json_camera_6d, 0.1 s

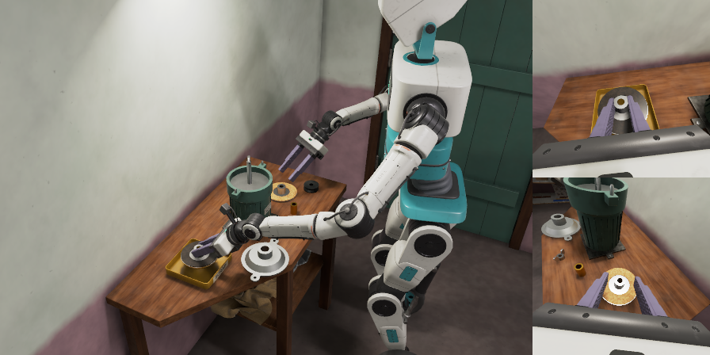R 79 -15 2038, -64 76 7, -50 -49 71, 60. L -211 227 1713, -69 33 64, 42 -53 74, 29. Base. Camera 1252, -1 -82 -58
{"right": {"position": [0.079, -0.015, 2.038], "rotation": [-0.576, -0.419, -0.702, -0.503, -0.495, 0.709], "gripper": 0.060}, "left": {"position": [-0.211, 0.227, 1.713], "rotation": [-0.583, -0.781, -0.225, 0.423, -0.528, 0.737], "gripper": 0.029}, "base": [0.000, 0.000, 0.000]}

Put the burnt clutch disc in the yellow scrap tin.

{"right": {"position": [0.080, -0.016, 2.038], "rotation": [-0.576, -0.419, -0.702, -0.503, -0.495, 0.708], "gripper": 0.060}, "left": {"position": [-0.211, 0.225, 1.712], "rotation": [-0.581, -0.782, -0.226, 0.423, -0.528, 0.737], "gripper": 0.000}, "base": [0.000, 0.000, 0.000]}
